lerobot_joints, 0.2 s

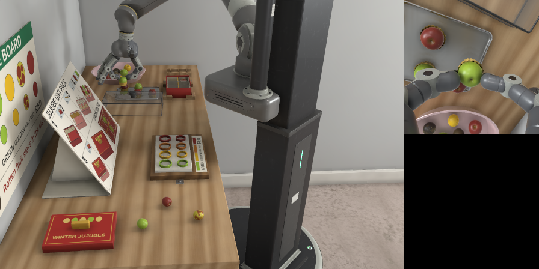R joints 31 57 57 95 -68 61 -38, 658 106 81, 6 12 -99, 44 89 14, 24, tips 0 -26 158, 30 98 175, 0 21 160, -30 96 176. Torso joints 759. Base. Camera -710 1179 738, 57 -67 -47, -75 -66 2
{"j1.pos": 31.5, "j2.pos": 57.4, "j3.pos": 56.8, "j4.pos": 95.1, "j5.pos": -67.9, "j6.pos": 60.8, "j7.pos": -38.1, "grip.pos": 16, "thumb_x.pos": 0.0, "thumb_y.pos": -26.1, "thumb_z.pos": 158.2, "index_x.pos": 30.3, "index_y.pos": 97.9, "index_z.pos": 175.0, "middle_x.pos": 0.0, "middle_y.pos": 21.2, "middle_z.pos": 160.1, "ring_x.pos": -30.3, "ring_y.pos": 95.8, "ring_z.pos": 175.7, "t1.pos": 758.9, "forward.pos": 0.0, "left.pos": 0.0, "turn_left.pos": 0.0}

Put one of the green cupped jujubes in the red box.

{"j1.pos": 33.0, "j2.pos": 56.9, "j3.pos": 57.5, "j4.pos": 96.1, "j5.pos": -67.6, "j6.pos": 61.2, "j7.pos": -41.4, "grip.pos": 6, "thumb_x.pos": 0.0, "thumb_y.pos": -22.0, "thumb_z.pos": 156.2, "index_x.pos": 30.3, "index_y.pos": 94.9, "index_z.pos": 176.0, "middle_x.pos": 0.0, "middle_y.pos": 15.5, "middle_z.pos": 157.3, "ring_x.pos": -30.3, "ring_y.pos": 95.0, "ring_z.pos": 175.9, "t1.pos": 758.9, "forward.pos": -0.1, "left.pos": 0.0, "turn_left.pos": 0.0}
